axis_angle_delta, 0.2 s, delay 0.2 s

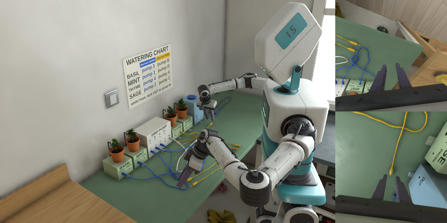R 410 -543 62, -15 -37 -92, 92 -38 0, 28. L 497 231 155, 47 0 -88, 1 100 1, 31. Base. Camera 329 1154 955, 19 -88 -44, -98 -19 -6

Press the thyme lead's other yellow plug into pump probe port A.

right position: -0.2 -0.3 -0.1; rotation: -0.26 0.23 -0.94 1.5
left position: 0.0 0.0 0.0
base: 0.0 0.0 0.0
